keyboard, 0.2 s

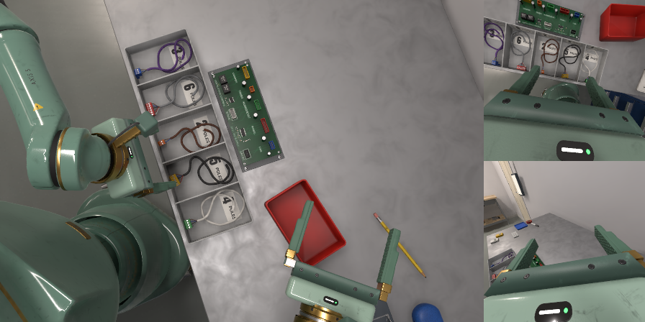R 155 549 -28, 34 14 93, 94 -13 -32, 110. L -137 672 78, 38 92 11, 32 -2 -95, 90. Camera 870, 1 99 11, 100 -1 0

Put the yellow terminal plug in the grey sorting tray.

esc
